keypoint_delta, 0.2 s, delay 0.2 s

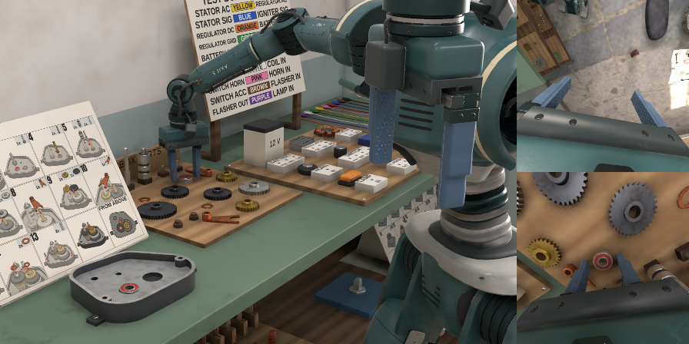R -176 605 1709, 0 100 0, -86 0 -50, 49. L 137 217 626, 0 100 0, 33 0 -95, 110. Base. Camera 635, 0 33 94, 100 0 0

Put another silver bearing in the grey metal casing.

R500500500458500475542500525
